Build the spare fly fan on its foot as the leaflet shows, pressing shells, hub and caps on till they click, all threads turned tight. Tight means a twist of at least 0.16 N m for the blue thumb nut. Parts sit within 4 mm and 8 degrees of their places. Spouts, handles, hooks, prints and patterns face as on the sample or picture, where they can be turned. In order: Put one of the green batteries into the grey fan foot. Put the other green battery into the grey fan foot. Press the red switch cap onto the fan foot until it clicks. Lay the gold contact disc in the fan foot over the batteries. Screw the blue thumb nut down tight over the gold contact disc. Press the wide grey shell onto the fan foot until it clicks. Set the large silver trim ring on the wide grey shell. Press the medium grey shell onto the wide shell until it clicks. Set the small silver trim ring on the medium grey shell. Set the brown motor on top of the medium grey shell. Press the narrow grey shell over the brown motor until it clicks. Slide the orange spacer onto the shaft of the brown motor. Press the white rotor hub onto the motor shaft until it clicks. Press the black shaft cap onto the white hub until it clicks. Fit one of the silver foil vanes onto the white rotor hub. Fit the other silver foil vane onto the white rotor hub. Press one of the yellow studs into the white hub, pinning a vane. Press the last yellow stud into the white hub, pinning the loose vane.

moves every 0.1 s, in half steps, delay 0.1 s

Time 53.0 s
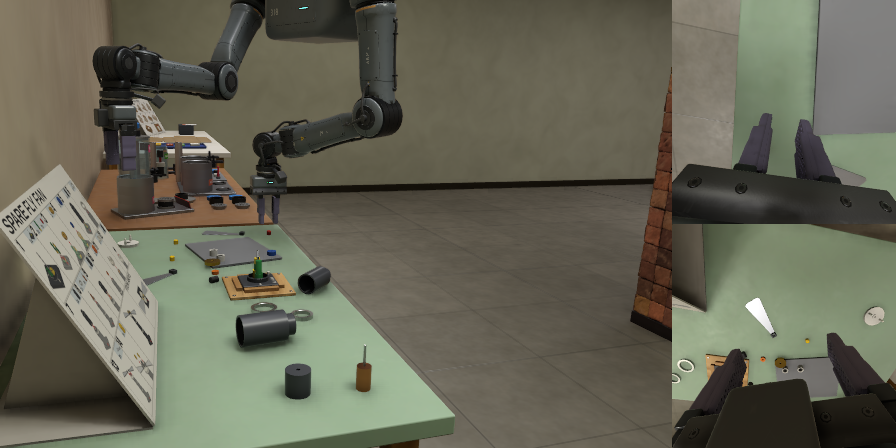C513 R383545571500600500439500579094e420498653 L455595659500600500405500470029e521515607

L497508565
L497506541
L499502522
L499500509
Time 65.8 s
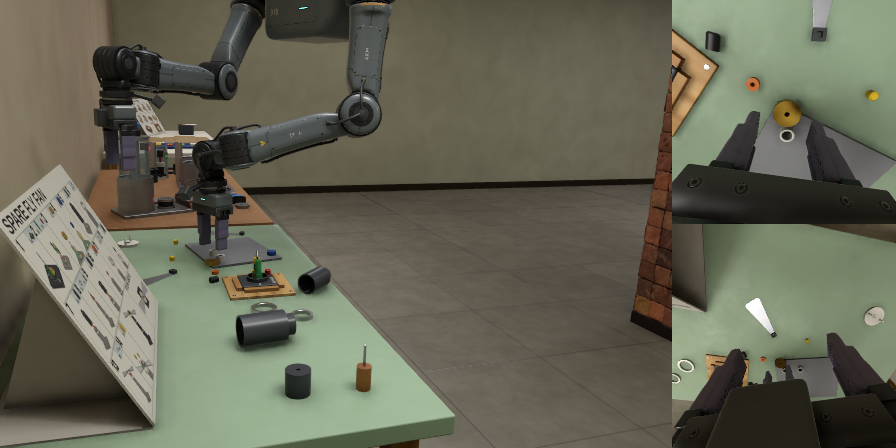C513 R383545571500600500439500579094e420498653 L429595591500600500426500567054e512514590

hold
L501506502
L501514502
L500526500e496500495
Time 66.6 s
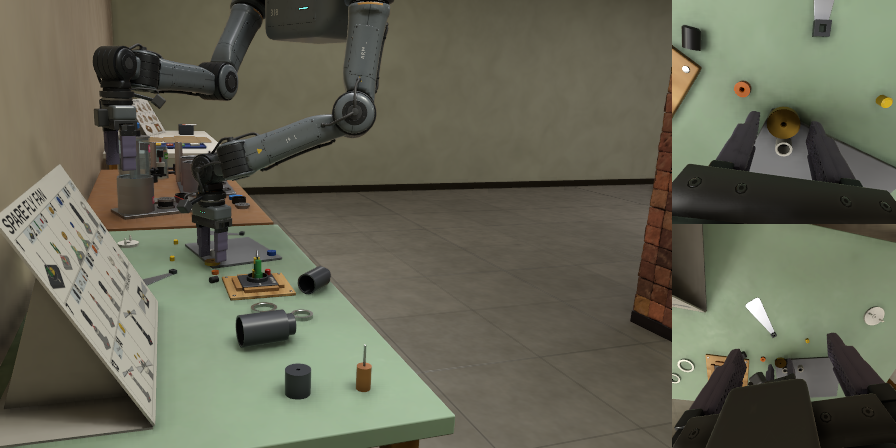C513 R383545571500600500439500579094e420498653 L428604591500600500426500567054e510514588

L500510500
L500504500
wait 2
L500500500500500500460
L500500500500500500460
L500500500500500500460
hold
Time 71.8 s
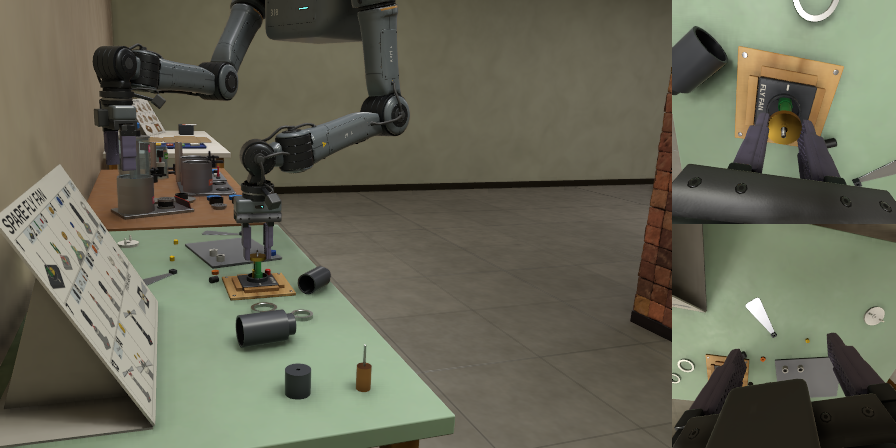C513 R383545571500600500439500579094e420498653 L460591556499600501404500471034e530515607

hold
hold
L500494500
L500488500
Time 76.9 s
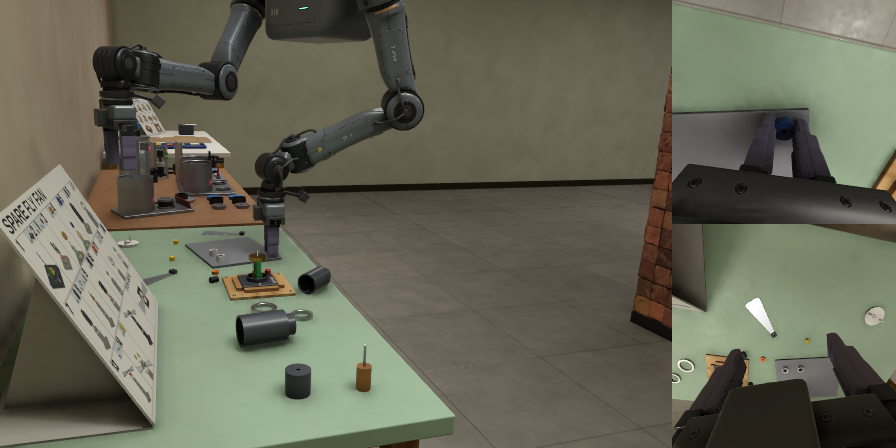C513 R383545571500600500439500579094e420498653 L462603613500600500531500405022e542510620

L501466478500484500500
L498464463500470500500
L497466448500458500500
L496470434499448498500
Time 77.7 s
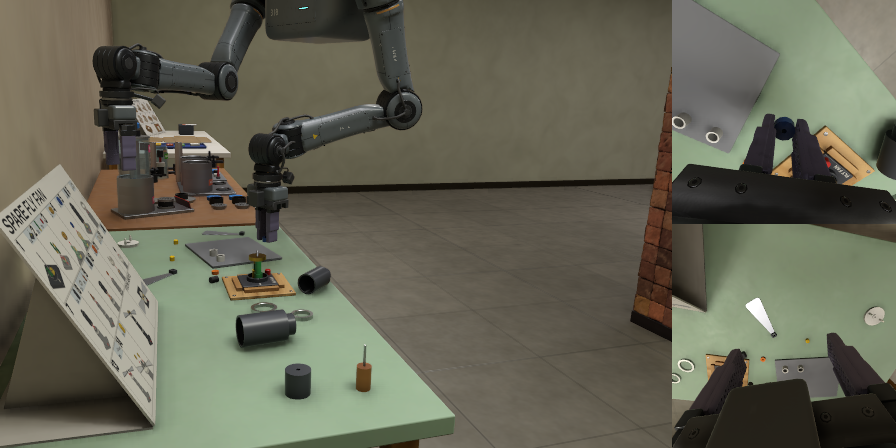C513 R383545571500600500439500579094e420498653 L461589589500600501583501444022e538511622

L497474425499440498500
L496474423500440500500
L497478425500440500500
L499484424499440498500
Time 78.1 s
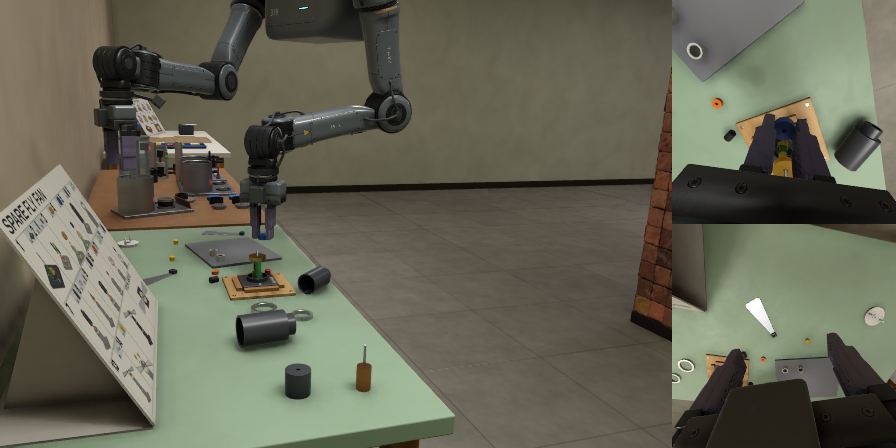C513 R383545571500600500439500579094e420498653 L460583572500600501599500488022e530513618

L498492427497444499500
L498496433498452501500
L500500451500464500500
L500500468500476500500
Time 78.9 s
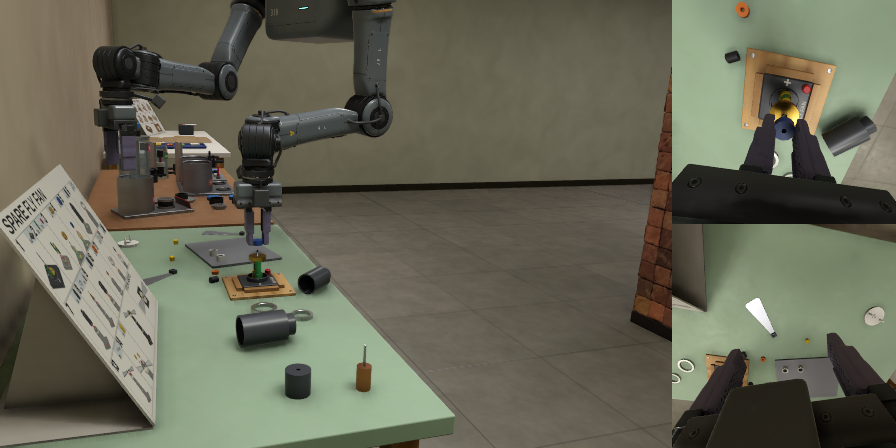C513 R383545571500600500439500579094e420498653 L460582556500600500595500530022e520515612

L500502500
L500504500
L498508501
L499510503
L500512500
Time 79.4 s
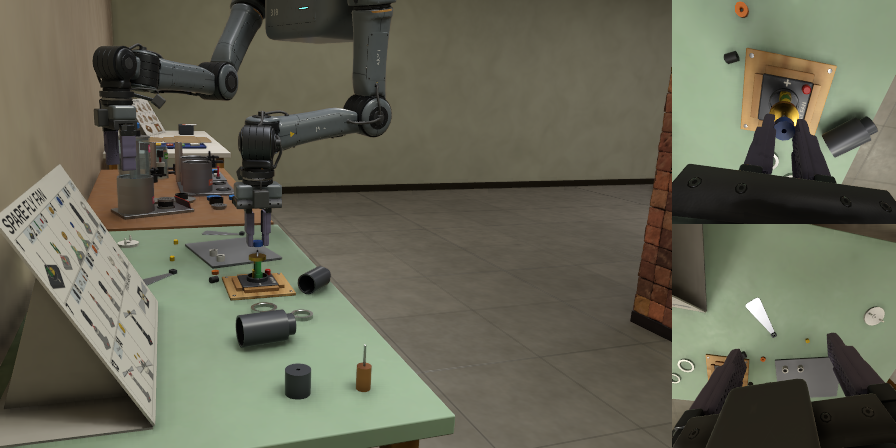C513 R383545571500600500439500579094e420498653 L460584556500600501595500530022e518515614

L502514499
L500516500
L500516500
L498512501
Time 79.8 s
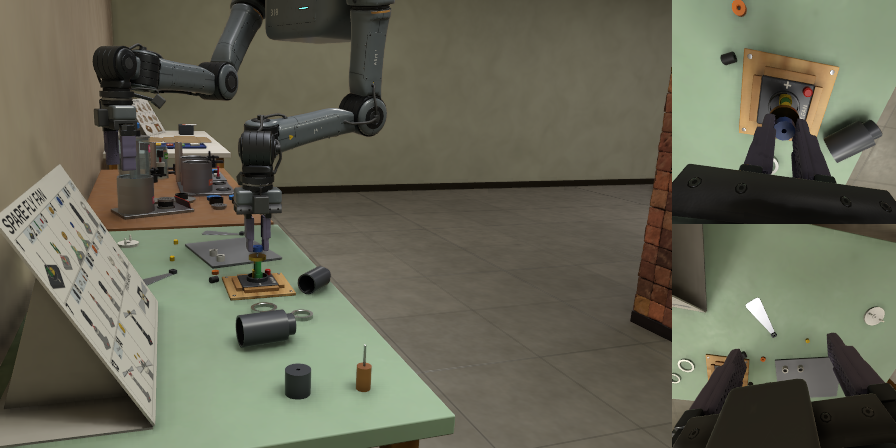C513 R383545571500600500439500579094e420498653 L460587556500600501595500530022e515514617

L500508500
hold
hold
L500502500500520500500
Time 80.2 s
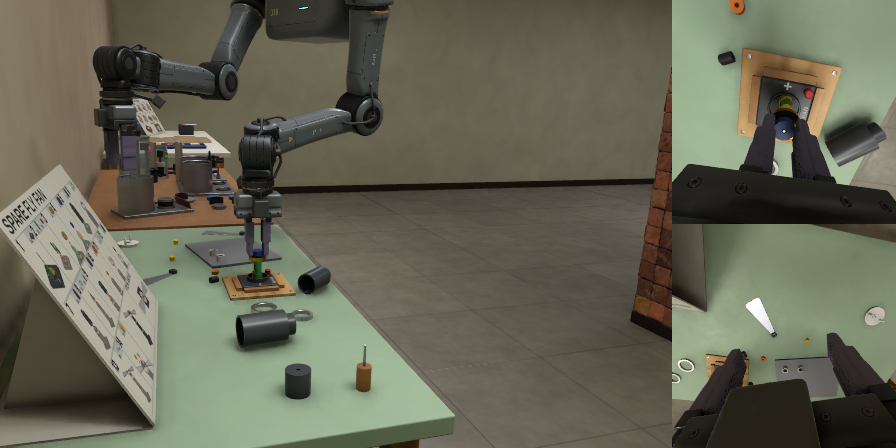C513 R383545571500600500439500579094e420498653 L460588556500600500595500530022e515514617

L500502500500544500500
L500502500500570500500
L500502500500592500500
L500502500500600500500
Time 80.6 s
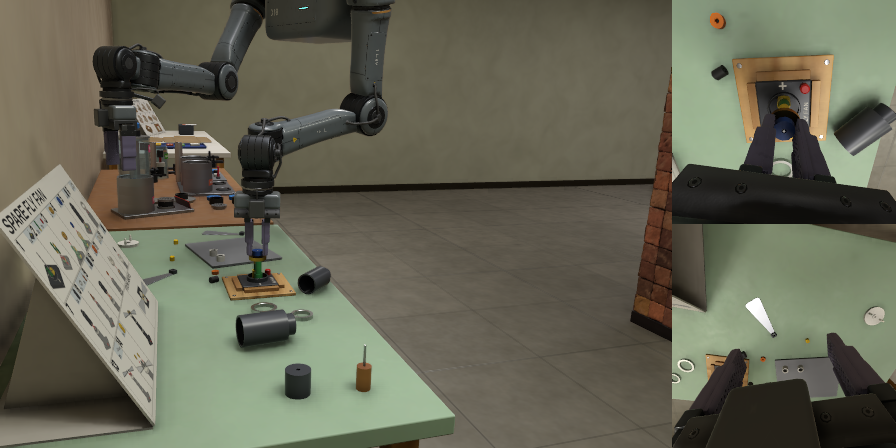C513 R383545571500600500439500579094e420498653 L460588556500600500600500491022e520514616

L500502500500602500500
L500502500500604500500
L500502500498604501500
L500502500498604501500
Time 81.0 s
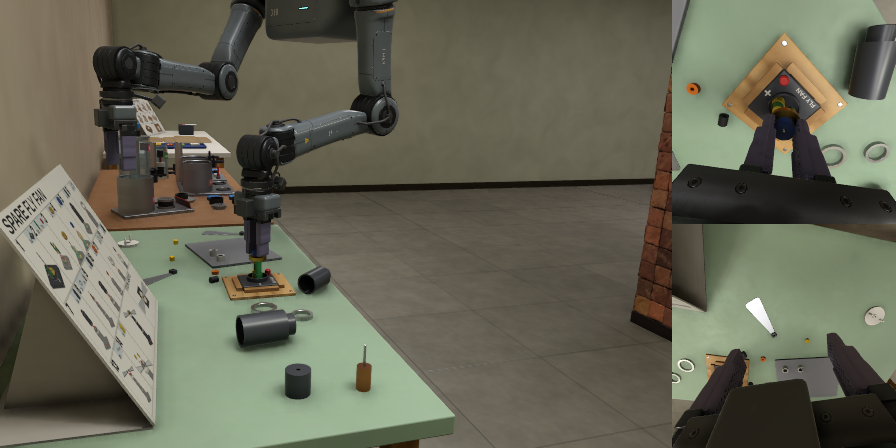C513 R383545571500600500439500579094e420498653 L460588556500600500565500424022e526514614

L500502500500604500500
L500502500500604500500
L500502500500604500500
L500502500500604500500
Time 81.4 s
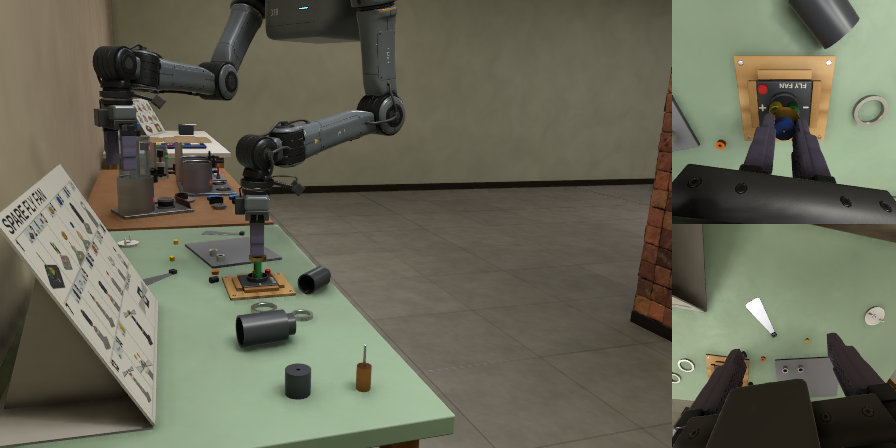C513 R383545571500600500439500579094e420498653 L460588556500600500502500400022e528514613

L500502500500602500500
L500502500500602500500
L499504498500604500500
L499504498500604500500
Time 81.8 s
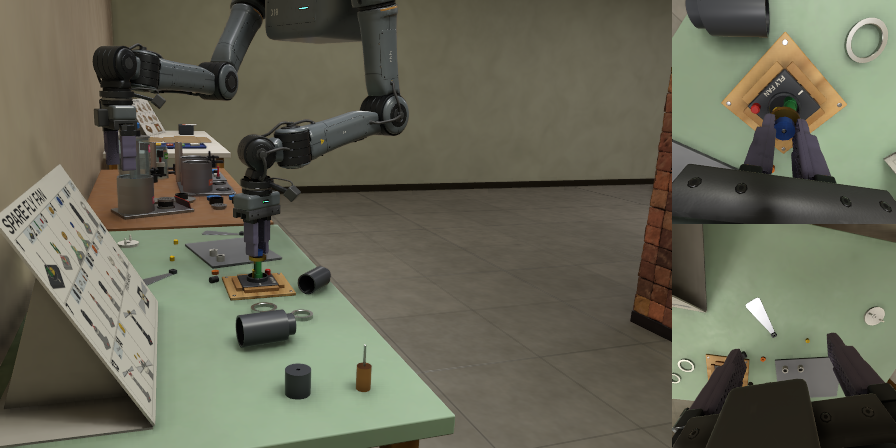C513 R383545571500600500439500579094e420498653 L460588556500600500425500434022e529514608

L499504498500604500500e505500477
L499504498500604500500
L499504498501604502500
L499504498501604502500
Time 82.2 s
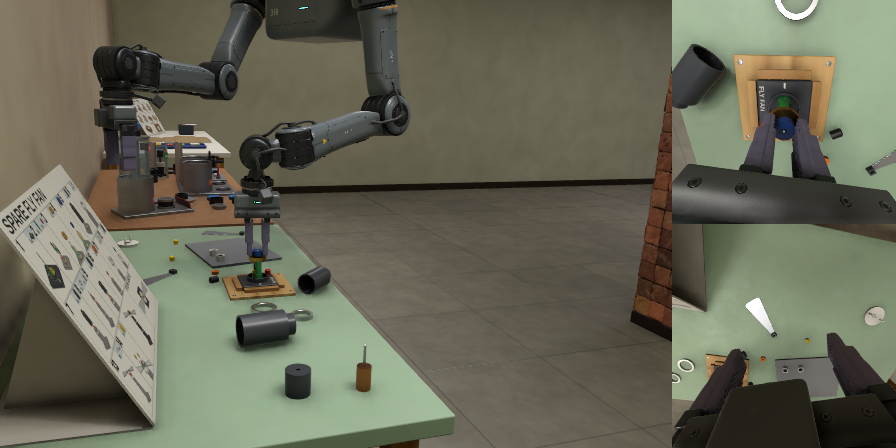C513 R383545571500600500439500579094e420498653 L460588556500600501400500506022e529514603

L499504498498602501500
L499504498498602501500
L499504498499604503500
L497504499501604502500e514486425
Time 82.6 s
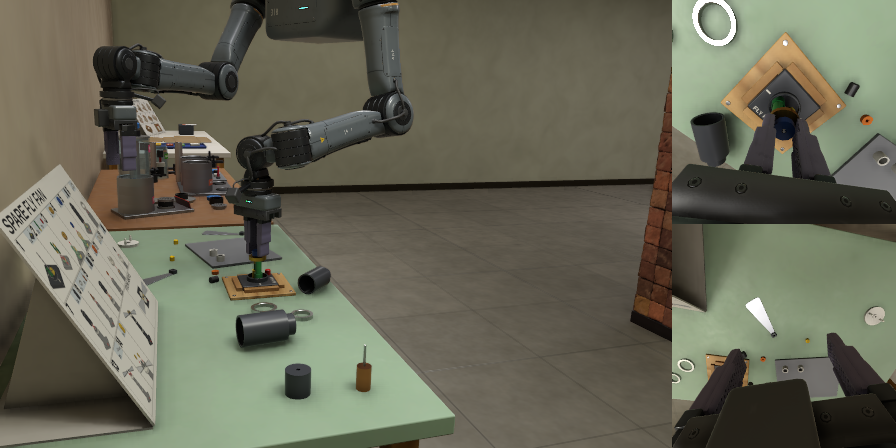C513 R383545571500600500439500579094e420498653 L460588556500600500433500574022e531513590

L497504499500604500500
L497504499500602500500e514478425
L497504499501602502500
L497504499501604502500e510474433
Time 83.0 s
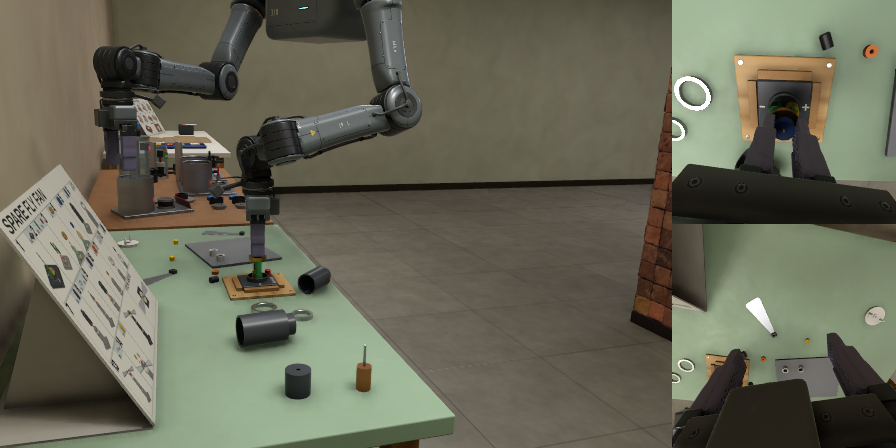C513 R383545571500600500439500579094e420498653 L460588556500600500504500600022e533509574

L497504499501600502500e505466422
L498504501500580500500e501458417
L498504501500556500500e495462432
L498504501500530500500
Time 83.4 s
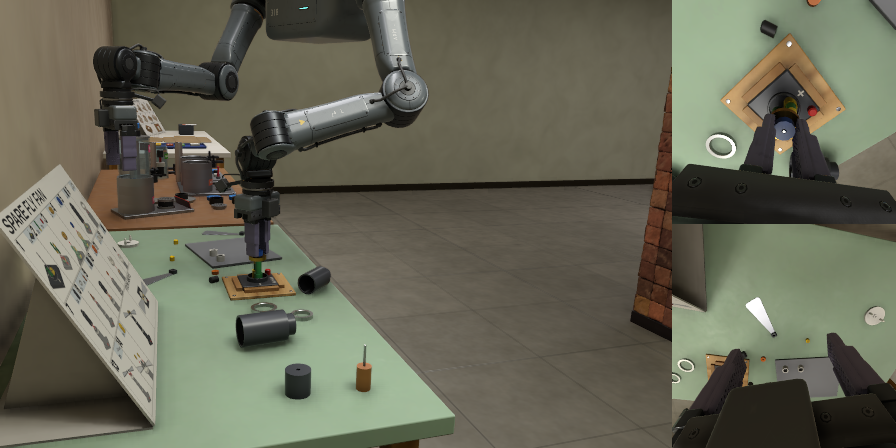C513 R383545571500600500439500579094e420498653 L460588556500600500564500577022e533501558

hold
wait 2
L500504500500500500511
hold
hold
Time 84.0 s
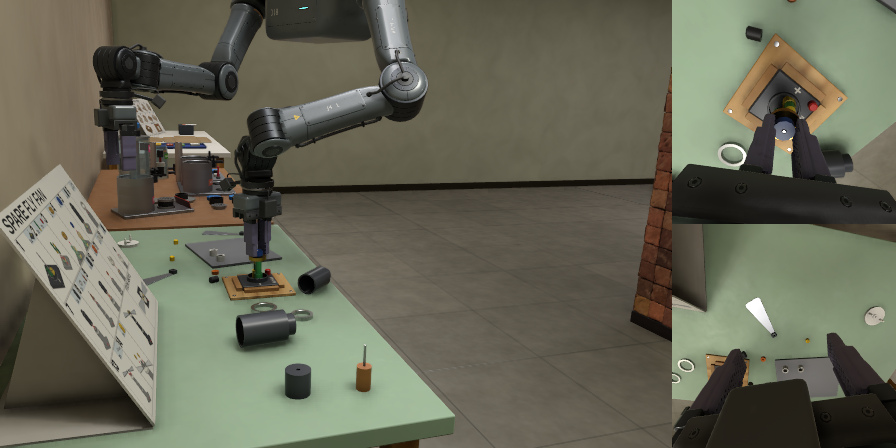C513 R383545571500600500439500579094e420498653 L460588556500600500570500571022e533500557

hold
hold
hold
L498498501500488500500e499494492
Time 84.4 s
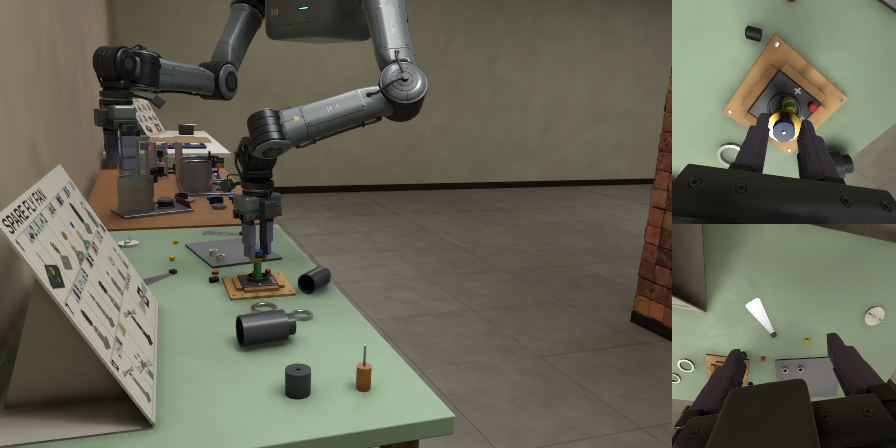C513 R383545571500600500439500579094e420498653 L460589556500600500570500571033e533500557

L498498501500468500500e499494490
L499500498500440500500
L502502499500414500500
L501500502500400500500
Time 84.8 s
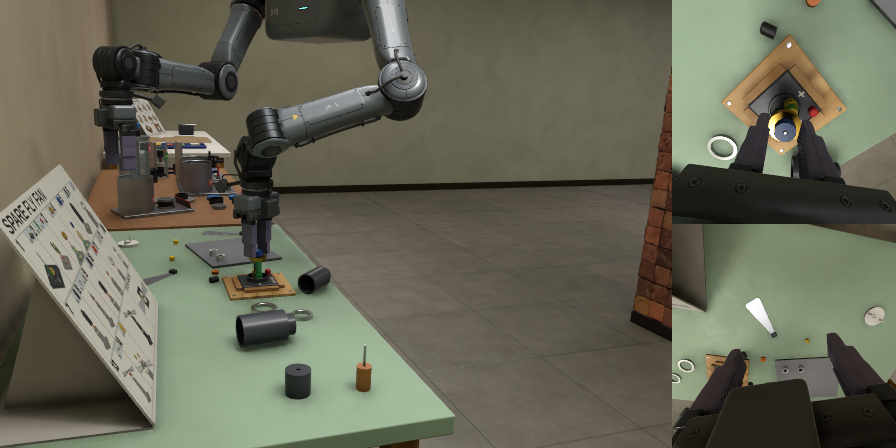C513 R383545571500600500439500579094e420498653 L460589556500600500542500591033e533501559

L500500500500394500500e504526549
L500500500500394500500
L501500502500394500500e498530562
L500500500499394498500e493534577
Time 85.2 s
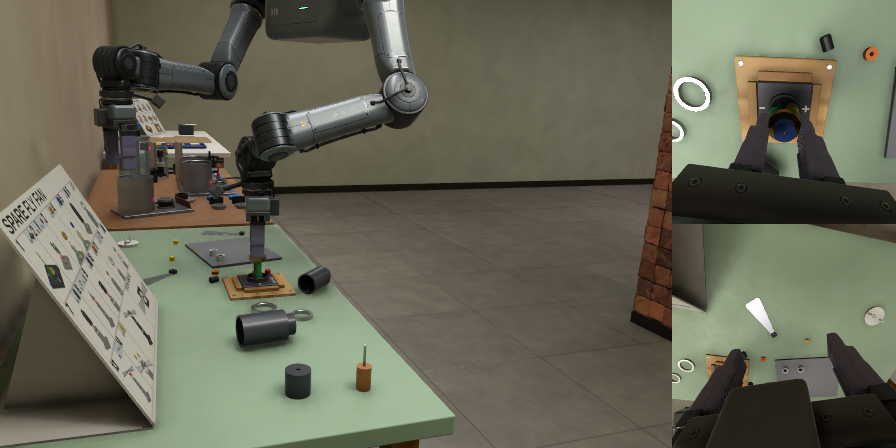C513 R383545571500600500439500579094e420498653 L460589556500600501465499594033e534507570

L500500500499394498500
L500500500500394500500e491522577
L500500500498394501500
L501502502499394498500
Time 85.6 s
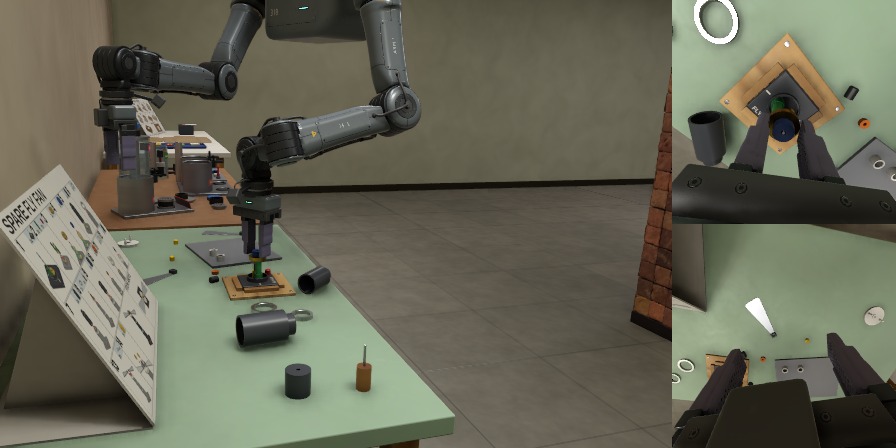C513 R383545571500600500439500579094e420498653 L460588556500600501408499538033e532513587

L500500500499394498500
L497498499500394500500
L500500500498394501500
L500500500497396499500
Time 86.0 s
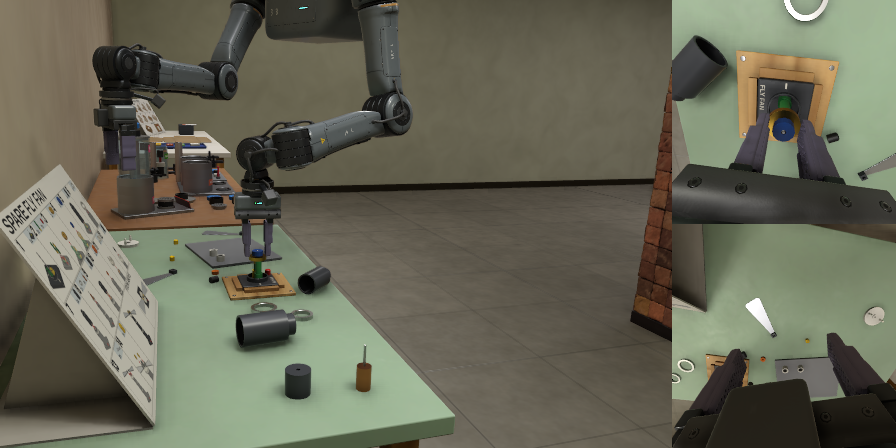C513 R383545571500600500439500579094e420498653 L460588556500600501409500458033e530514600

L500498500499396498500
L500500500500394500500
L500500500500394500500
L500500500500396500500
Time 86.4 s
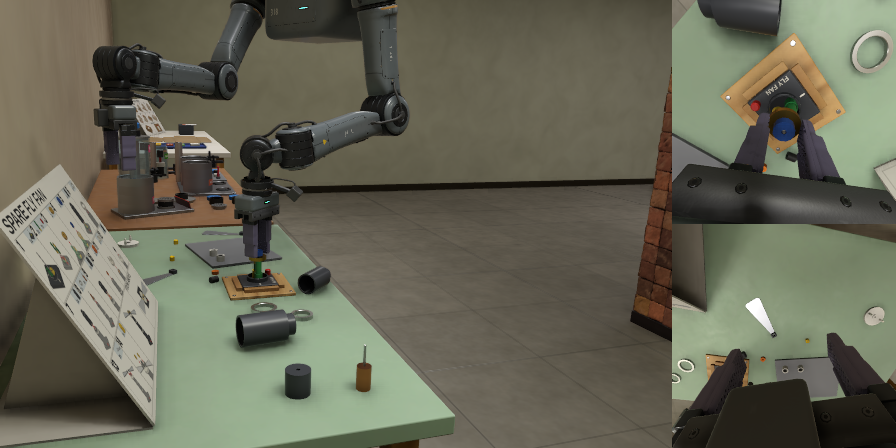C513 R383545571500600500439500579094e420498653 L460589556500600501468501405033e529514608

L500500500497396499500
L499500498497394499500
L499498498500394500500
L498498501500394500500
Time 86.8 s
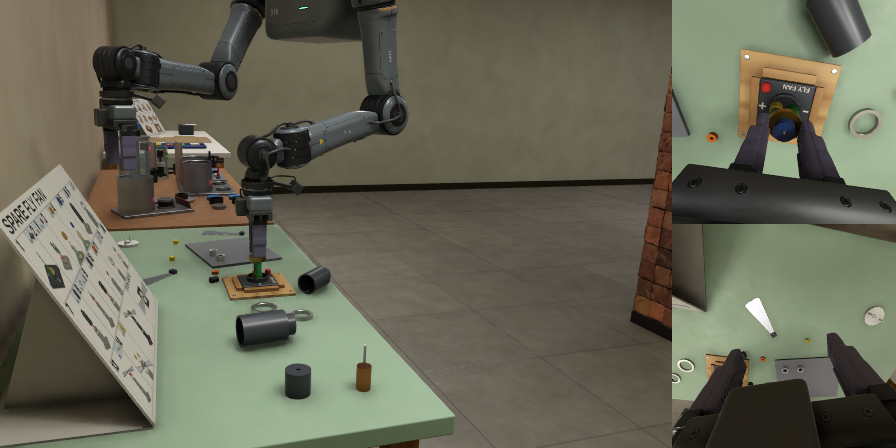C513 R383545571500600500439500579094e420498653 L460588556500600500546500411033e528514612

L500500500500394500500
L501500497500396500500
L500500500499394498500
L498500501499394498500
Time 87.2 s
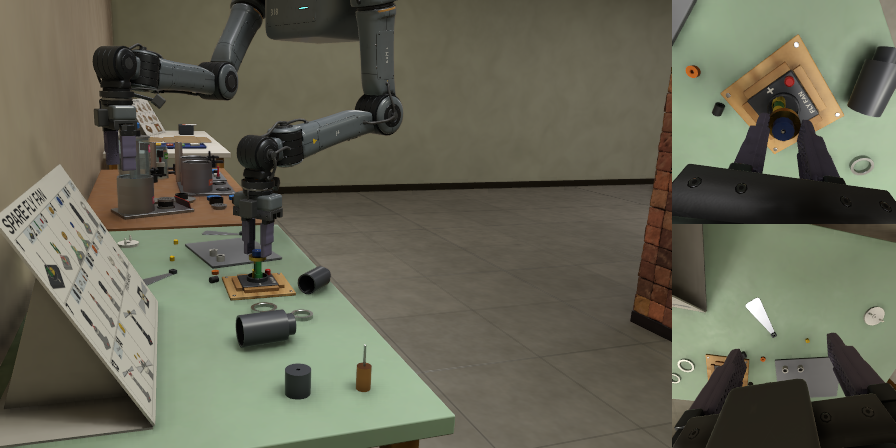C513 R383545571500600500439500579094e420498653 L460588556500600501596501472033e525514615

L499500498500394500500
L500500500500394500500
L501500502499396498500
L500500500499408498500
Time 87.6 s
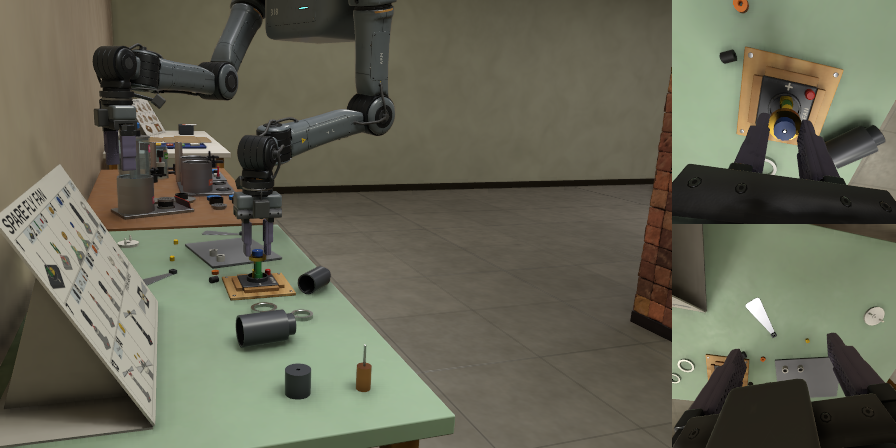C513 R383545571500600500439500579094e420498653 L460588556500600501586500551033e519514616

L499500498500428500500
L500500500500456500500
L501500502499482498500
L502500499
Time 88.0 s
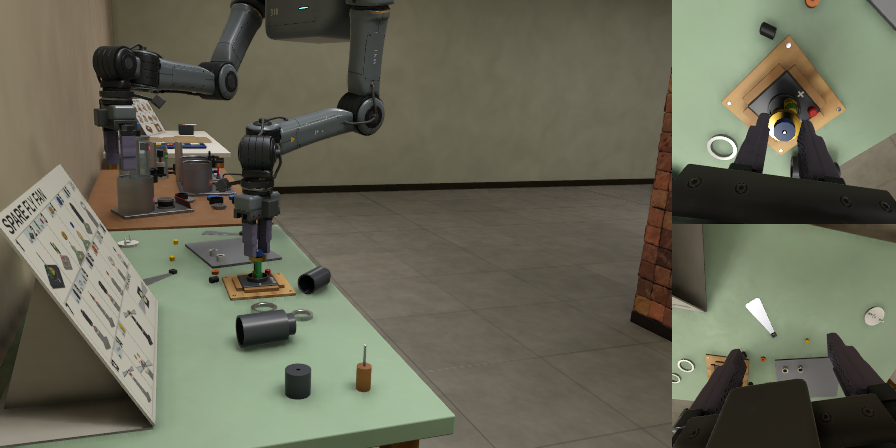C513 R383545571500600500439500579094e420498653 L460588556500600500554500584033e515514617

hold
hold
L500500500500500500467
hold
hold
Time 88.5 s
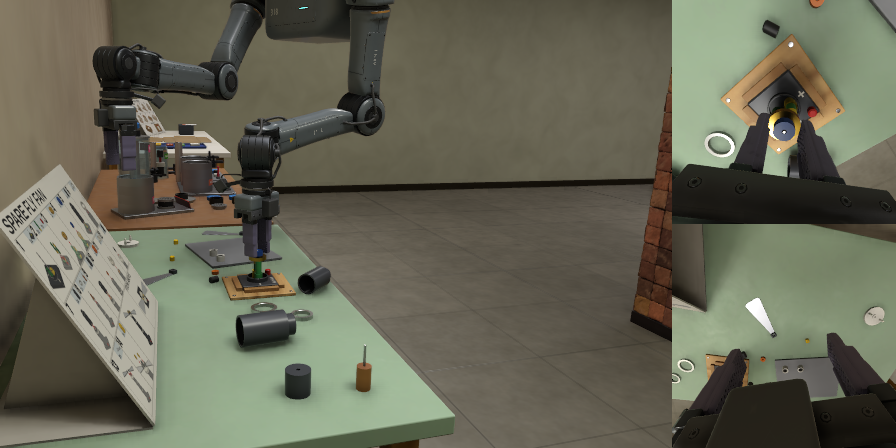C513 R383545571500600500439500579094e420498653 L460588556500600500553500585033e516514617

hold
hold
hold
L500500500500512500500
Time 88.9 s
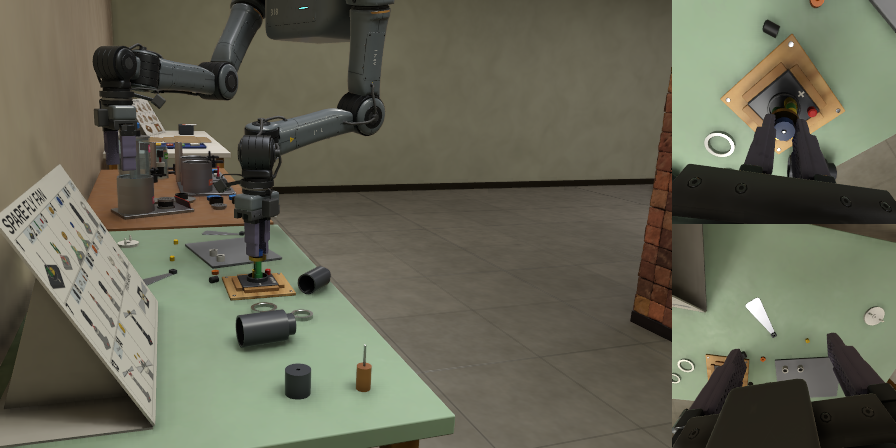C513 R383545571500600500439500579094e420498653 L460588556500600500553500585022e516514617

L500500500500532500500
L500500500500558500500
L500500500500584500500
L500500500500598500500
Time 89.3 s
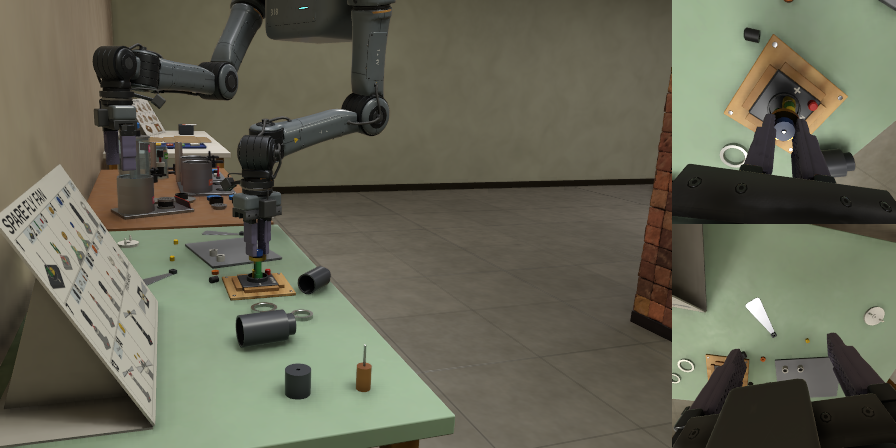C513 R383545571500600500439500579094e420498653 L460588556500600500583500555022e520514616

L500500500500602500500
L500500500500602500500
L500500500500602500500
L500500500500602500500
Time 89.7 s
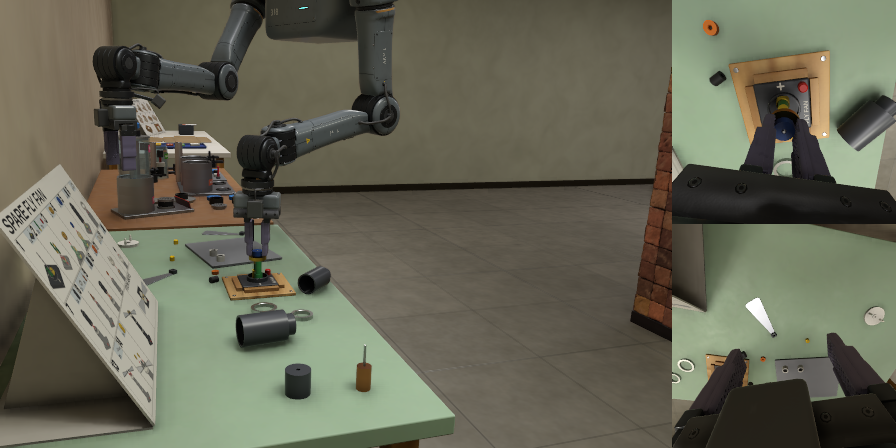C513 R383545571500600500439500579094e420498653 L460588556500600500598500480022e526514614

L500500500500602500500
L500500500500604500500
L500500500500604500500
L500500500500602500500
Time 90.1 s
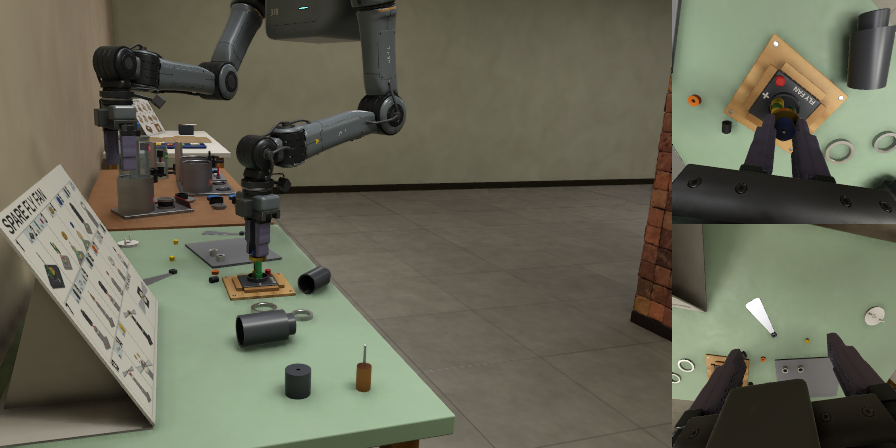C513 R383545571500600500439500579094e420498653 L460588556500600500554500416022e529514612

L499500498500602500500
L499500498500602500500
L500500500500602500500
L500502500500602500500
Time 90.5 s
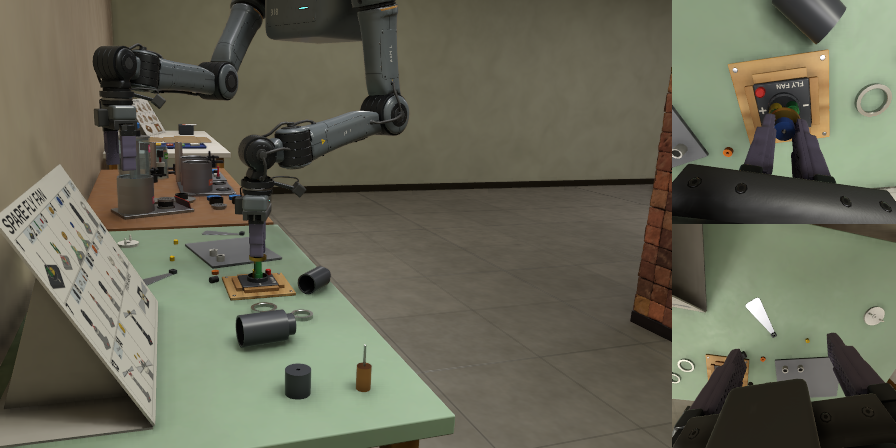C513 R383545571500600500439500579094e420498653 L460588556500600500479500402022e530514608

L498502501500602500500
L500502500500604500500
L500502500500604500500
L499502498500602500500
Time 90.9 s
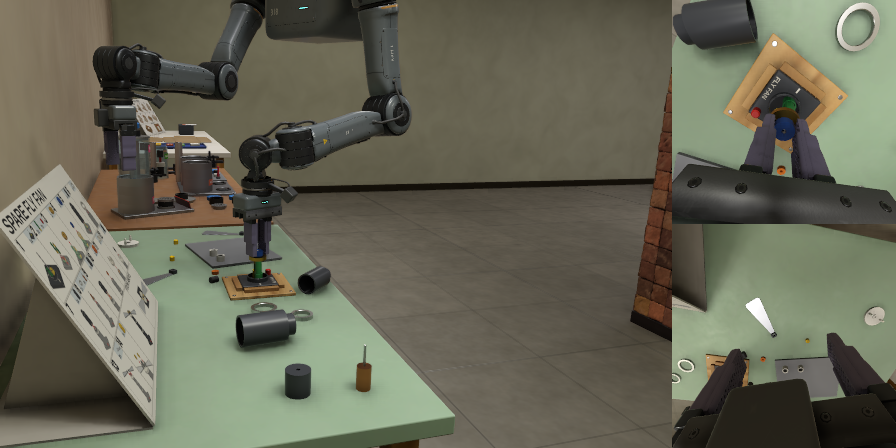C513 R383545571500600500439500579094e420498653 L460588556500600500415500447022e530514601

L497502499500602500500
L498502501500602500500
L499502498500602500500
L499502498500602500500
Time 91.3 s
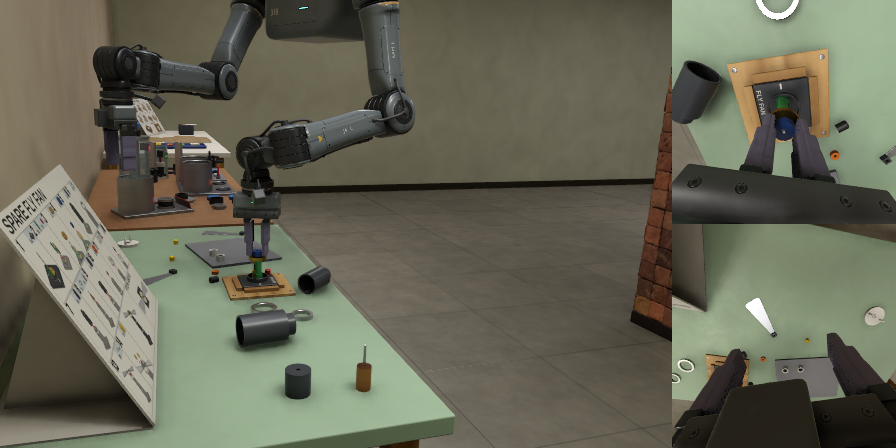C513 R383545571500600500439500579094e420498653 L460588556500600500402500522022e531513588

L499502498500602500500e514480425
L497502499501604502500
L498502501501604502500e510474433
L498502501499602503500
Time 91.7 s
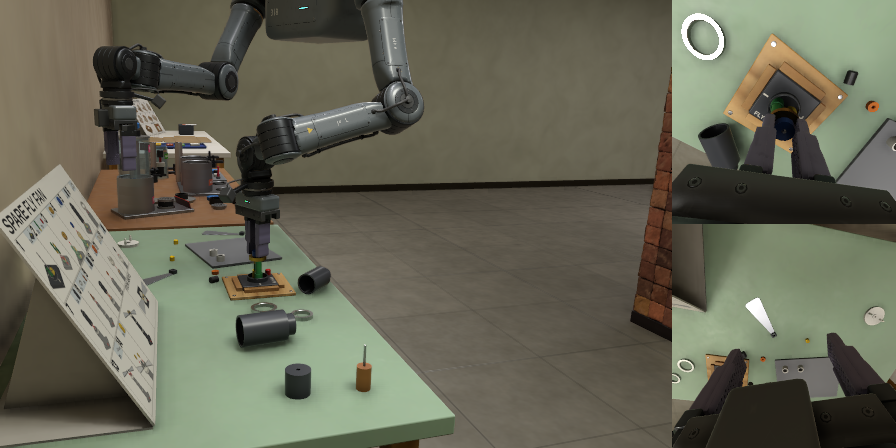C513 R383545571500600500439500579094e420498653 L460588556500600501447500585022e533508572

L498502501499602503500e506474443
L498502501500602500500
L498502501500604500500
L498502501501604502500e496474457
